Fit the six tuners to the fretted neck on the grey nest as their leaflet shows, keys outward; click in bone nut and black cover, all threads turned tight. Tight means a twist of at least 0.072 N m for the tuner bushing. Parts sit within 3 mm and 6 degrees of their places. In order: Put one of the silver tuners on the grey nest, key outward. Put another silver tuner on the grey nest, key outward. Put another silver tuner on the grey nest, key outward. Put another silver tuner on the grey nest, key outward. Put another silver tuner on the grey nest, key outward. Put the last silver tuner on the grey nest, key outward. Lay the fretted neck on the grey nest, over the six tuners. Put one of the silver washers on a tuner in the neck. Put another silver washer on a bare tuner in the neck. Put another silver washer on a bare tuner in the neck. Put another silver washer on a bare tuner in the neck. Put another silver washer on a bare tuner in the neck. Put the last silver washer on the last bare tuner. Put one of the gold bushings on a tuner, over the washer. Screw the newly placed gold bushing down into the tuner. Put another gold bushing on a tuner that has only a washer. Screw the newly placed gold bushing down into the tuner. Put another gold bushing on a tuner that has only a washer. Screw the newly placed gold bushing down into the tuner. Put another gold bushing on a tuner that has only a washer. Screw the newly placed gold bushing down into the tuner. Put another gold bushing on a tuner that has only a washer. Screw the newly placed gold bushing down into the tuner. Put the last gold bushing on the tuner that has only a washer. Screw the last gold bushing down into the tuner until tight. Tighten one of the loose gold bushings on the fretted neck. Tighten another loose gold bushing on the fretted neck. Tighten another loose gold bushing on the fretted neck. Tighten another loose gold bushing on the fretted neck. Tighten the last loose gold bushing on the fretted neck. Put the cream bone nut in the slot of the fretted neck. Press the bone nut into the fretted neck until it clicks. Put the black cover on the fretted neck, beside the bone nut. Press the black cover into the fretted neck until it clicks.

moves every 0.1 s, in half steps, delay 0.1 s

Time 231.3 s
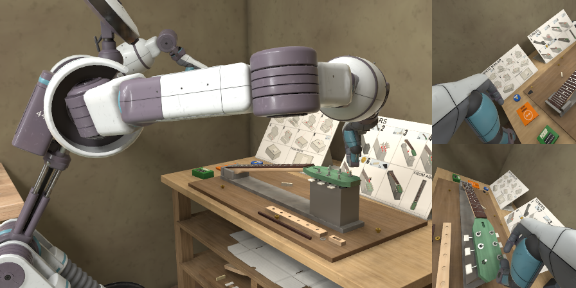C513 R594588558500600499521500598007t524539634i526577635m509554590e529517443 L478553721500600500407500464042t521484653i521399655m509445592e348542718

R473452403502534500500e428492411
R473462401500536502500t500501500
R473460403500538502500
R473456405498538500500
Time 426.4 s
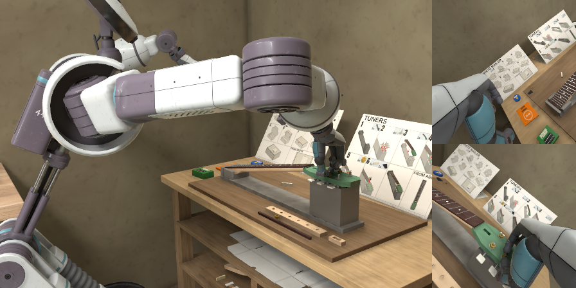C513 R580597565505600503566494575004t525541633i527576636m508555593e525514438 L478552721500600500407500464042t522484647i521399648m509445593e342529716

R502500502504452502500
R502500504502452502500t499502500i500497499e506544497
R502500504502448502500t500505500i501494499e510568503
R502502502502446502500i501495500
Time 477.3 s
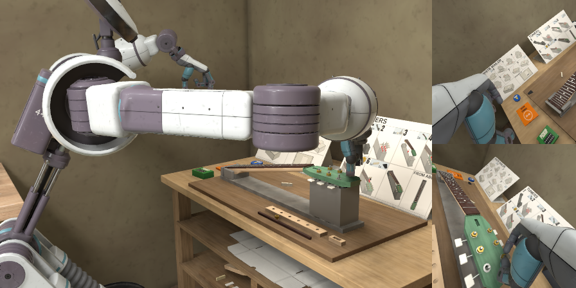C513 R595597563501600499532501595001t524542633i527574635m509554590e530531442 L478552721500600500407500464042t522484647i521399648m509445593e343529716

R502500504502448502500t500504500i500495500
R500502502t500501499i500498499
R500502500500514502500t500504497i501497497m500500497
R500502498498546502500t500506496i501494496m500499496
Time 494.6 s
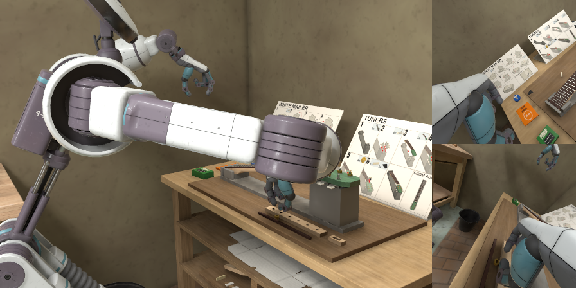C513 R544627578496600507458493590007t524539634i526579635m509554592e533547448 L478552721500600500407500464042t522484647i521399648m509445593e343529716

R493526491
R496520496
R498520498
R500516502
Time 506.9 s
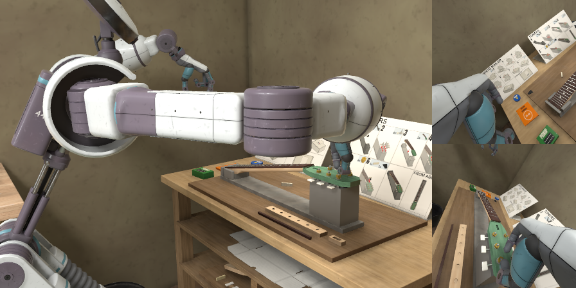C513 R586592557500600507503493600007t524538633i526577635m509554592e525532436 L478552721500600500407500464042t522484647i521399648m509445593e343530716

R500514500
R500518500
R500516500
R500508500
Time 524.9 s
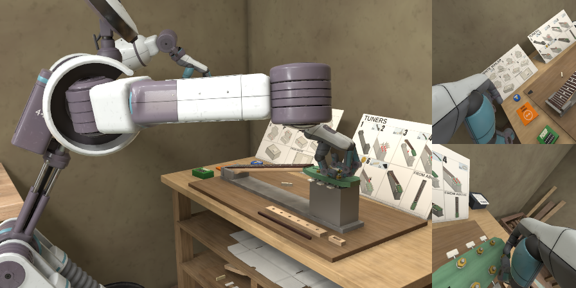C513 R584597556507600497584492447000t524543633i527572635m509555579e539525461 L478553721500600500407500464042t522484647i521399648m509445593e343529716

Rt500498500i499503500
Rt500497500
Rt500498500m500500501
R500500498500476500500m500499507
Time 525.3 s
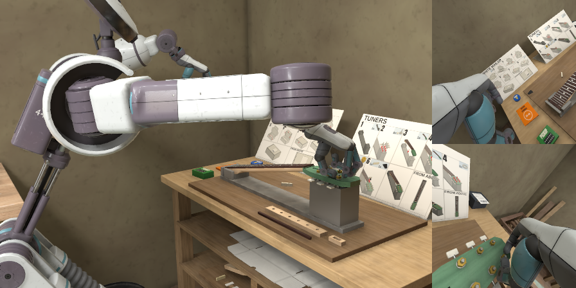C513 R584597556506600496584493447004t524541633i526575635m509555579e540525461 L478553721500600500407500464042t522484647i521399648m509445593e342529716

R502500498500436500500m500500507e468496431
R502500496502408502500m500500508
R500498496502398502500m499500507e440500392
R500498498504402500500
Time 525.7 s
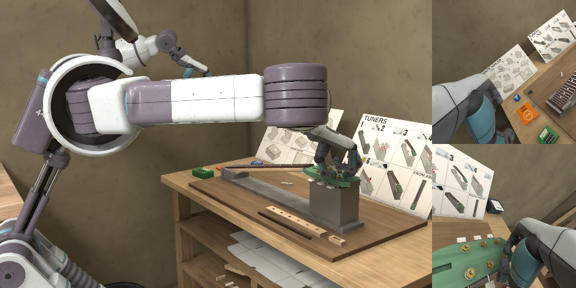C513 R585597556506600497598493483005t525540633i526576636m509555587e534524450 L478553721500600499407500464042t522484647i521399648m509445593e343529716

R502498500504408500500
R504502500504416502500m500500502e455498438
R504500500506426503500e468484459
R502498500506434503500
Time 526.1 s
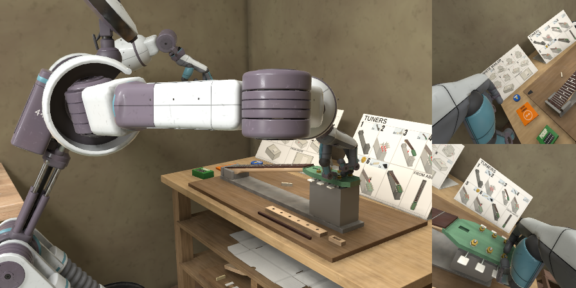C513 R585597556506600501587494548004t525540633i527575635m508554592e524524434 L478552721500600500407500464042t522484647i521399648m509445593e342529716

R502500500504438502500
R504498500504442500500
R504500502504446500500
R502500502502446502500t499501500i500499500
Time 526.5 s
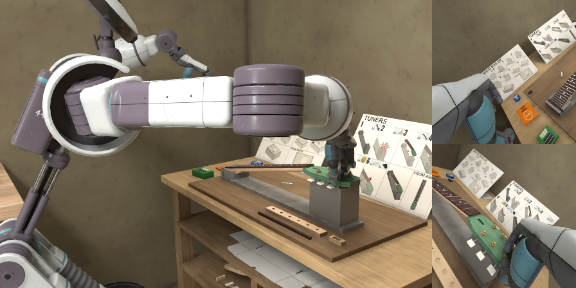C513 R585597556504600505557494582005t525540633i526576635m508554593e521523431 L478552721500600500407500464042t522484647i521399648m509445593e342529716

R502500502502444502500t500504500i501495500e513536513
R502500504502440502500t500505500
R500500504502442502500i501495500
R500500502502464502500t500499500i500499499
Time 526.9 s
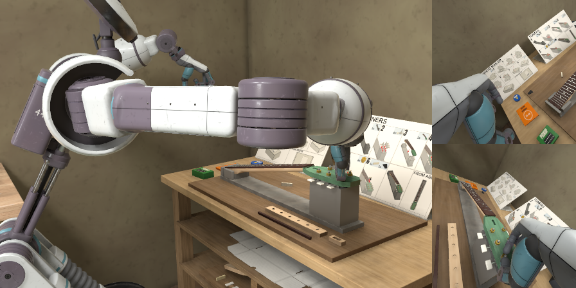C513 R586597557502600506519493598000t524543633i527573636m508554593e523529433 L478552721500600500407500464042t522484647i521399648m509445593e342529716

R500502502502492502500t500502498i500497498m500500498
R500502500500524502500m500499496
R498500498500548502500t500503499
R498500496498558500500t500504499i500497499m500500496
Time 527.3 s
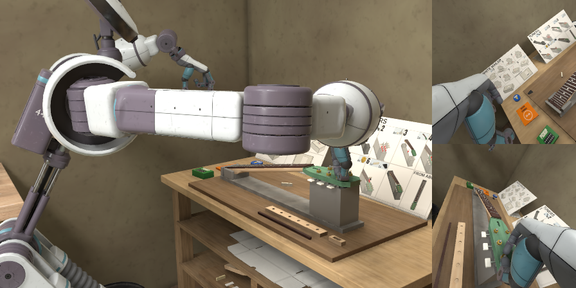C513 R586597557500600507511493599000t524543633i527571635m508554591e524531434 L478553721500600500407500464042t522484647i521399648m509445593e343529716

R498502496498558498500i501496499m500500496
R498502498500556498500t501505498i501495498m500500496e489476489
R498502498500554498500i501494498m500500496
R496502498500556498500t501506498i501494497m500500496e500486502
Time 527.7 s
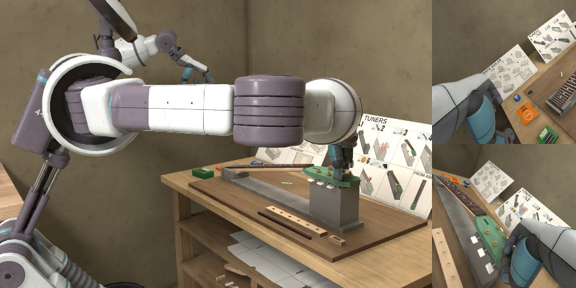C513 R586597556503600506551493586000t524544633i527572635m508554586e521526431 L478552721500600500407500464042t522484647i521399648m509445593e342529716

R496502498500560498500i501493497
R496502500498564498500t500507497m500501497
R498502500498570498500e525500532
R498502500498578498500
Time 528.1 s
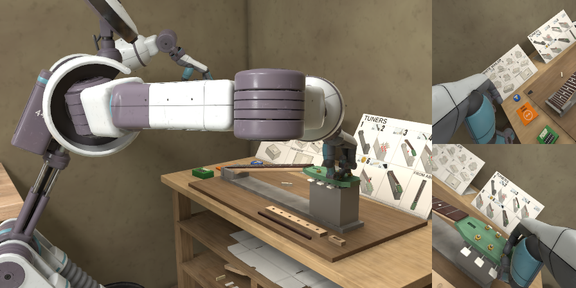C513 R585597556505600504582493557000t525544633i527572636m508554582e522525432 L478552721500600500407500464042t522484647i521399648m509445593e343529716

R496502502498588500500m500501498e548496569
R496502502498596500500
R498502502496602498500e563490606
R498502502494602499500t500506497
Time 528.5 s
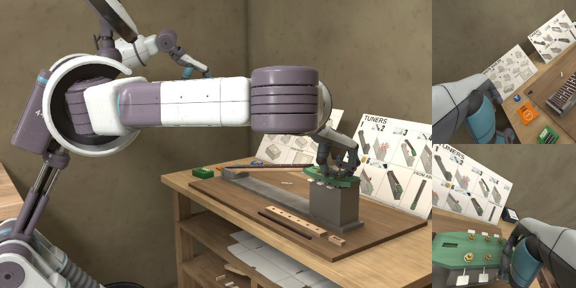C513 R585597556506600502600494497000t524544633i527571636m508556579e530524444 L478552721500600500407500464042t522484647i521399648m509445593e343529716

R498502504494576499500t500503499i500497499
Rt500501500i500501500
R500502500496480500500t501499500e495492489
R502502498498430502500t501499500i500501500
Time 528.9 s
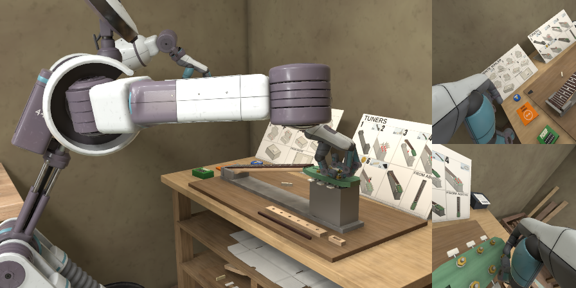C513 R584597556506600497585493448000t524544633i527572636m508556579e539525460 L478553721500600500407500464042t522484647i521399648m509445593e343529716

R502500496498404502500t501498500i500502500e449494401
R502500496500398500500t500497500i500503500
R502500498502402500500t500497500i500503500
R502502498504408502500m500499504e445508419
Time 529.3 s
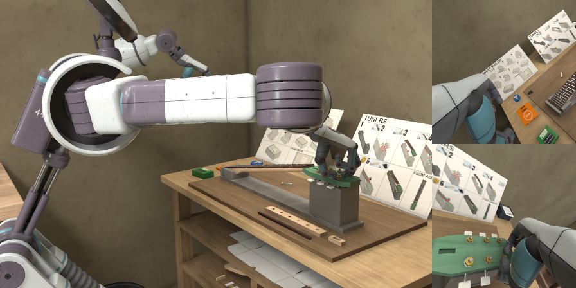C513 R585597556507600499600493505003t525542633i527574636m508556579e530524444 L478552721500600500407500464042t522484647i521399648m509445593e342529716

R504498498504418502500t499500500m500500507e457490442
R504498500506428501500t500501500i500500499m500500507
R502500500504436502500t500501500m500499507e482490476
R502500500504440502500m500499505
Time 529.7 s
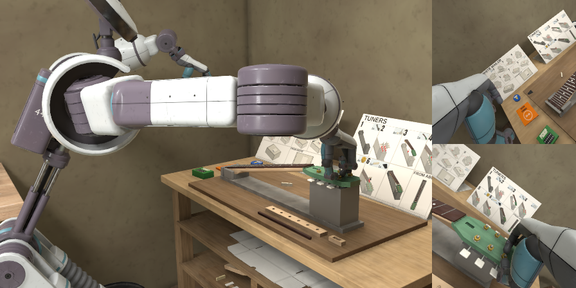C513 R585597556506600503579494561005t524540633i527575636m508555585e522523432 L478552721500600500407500464042t522484647i521399648m509445593e342529716

R504498502504442502500m500499504
R504498502504444502500m500500503
R504500502502446502500t500501500i500499500m500500503
R502500502502444502500t500505500i500495500e511542509
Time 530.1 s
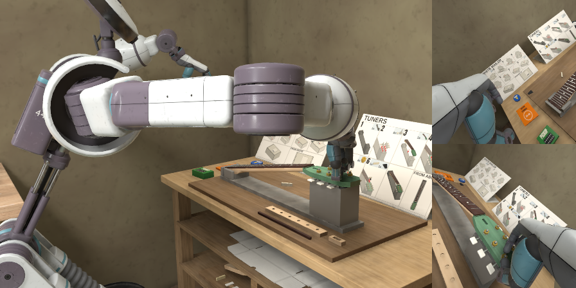C513 R585597557503600506547493588004t524541633i527576635m508554591e521523431 L478552721500600500407500464042t522484647i521399648m509445593e343529716

R502498504502440502500
R500502502502444502500t500504500i501495500
R502500504502468500500t500500499i500498499
R500502502500498502500t500502498i501497498m500500497
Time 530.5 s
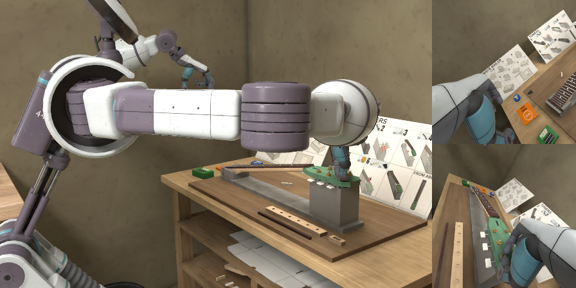C513 R586597557501600507508493599000t524544633i527572636m508554593e525530435 L478552721500600500407500464042t522484647i521399648m509445593e343530716

R498502500500530502500m500499496
R498502498500550500500t500505498i501496498m500500496
R498502496500558498500m500500496
R498502498500556498500t501506498i501495498m500500496
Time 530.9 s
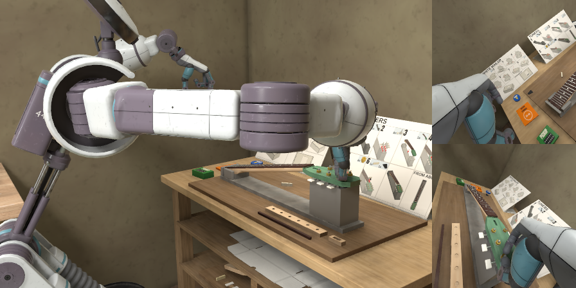C513 R586597557501600507523493597000t524543633i527572635m508554589e523529433 L478552721500600500407500464042t522484647i521399648m509445593e343530716

R498502498500556500500i501494498m500500496e489472489
R498502498500556500500
R496502500498558498500t501507498i501493497m500500496e502484504
R496502500498560498500
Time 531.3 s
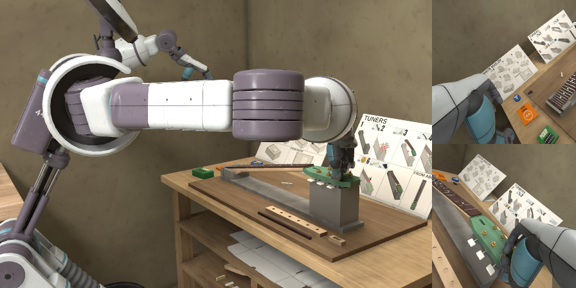C513 R586597556503600506561493579000t525544633i528572636m509554584e521524430 L478552721500600500407500464042t522484647i521399648m509445593e343529716

R498502500498564498500m500500497
R498502500498572498500m500501498e525500530
R498502500498580498500
R496502502496590498500m500502498e551494575
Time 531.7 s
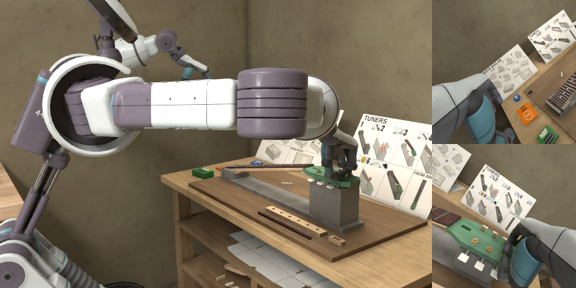C513 R585597556506600504590493542000t525544633i528572636m509554580e523524434 L478552721500600500407500464042t522484647i521399648m509445593e343529716

R498502502496598498500
R498502504496602500500e564494612
R498502504496598500500t500505497i501494497e558496614
R498502504494566499500t500502499i500498499
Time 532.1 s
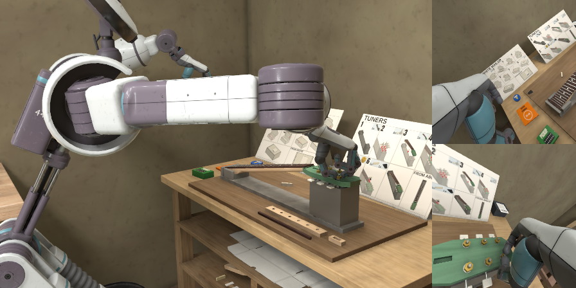C513 R584597556506600500596494474000t525544633i528572636m509556579e534524451 L478552721500600500407500464042t522484647i521399648m509445593e343529716

R500502502494530499500t501500500i500501500
Rt501499500
Ri500502500
Rt500498500
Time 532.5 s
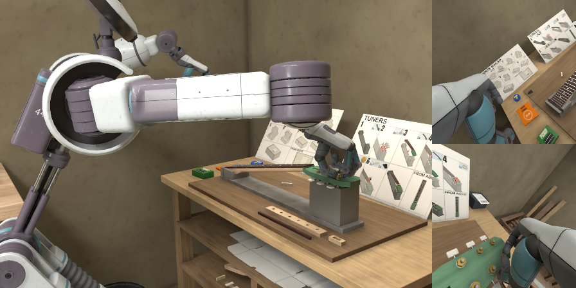C513 R584597556507600497584493447000t525544633i528572636m509556579e539524461 L478553721500600500407500464042t522484647i521399648m509445593e342529716

Rt500497500i500503500
Rt500497500
Rm500499503
R500500498500480500500t499500500i499501500m500499507
